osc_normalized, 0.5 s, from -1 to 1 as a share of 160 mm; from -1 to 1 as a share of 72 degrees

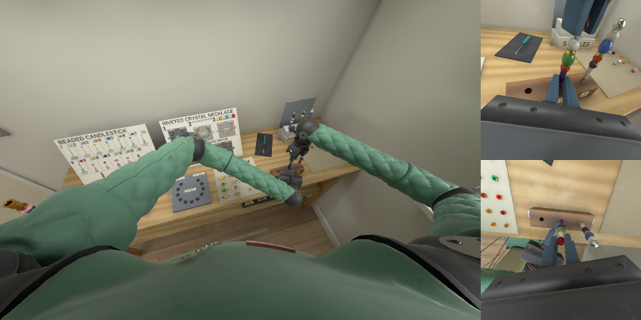R 596 -299 165, 0 0 -100, 53 -85 0, 15. L 590 -297 71, 92 -20 -33, -21 -98 0, 10. Base. Camera 134 -10 848, 56 -2 -83, -4 -100 0

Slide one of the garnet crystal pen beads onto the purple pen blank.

[0.001, 0.000, -0.050, 0.000, 0.000, 0.000, 0.80, 0.000, 0.000, 0.000, 0.000, 0.000, 0.000, 0.99, 0.000, 0.000, 0.000]
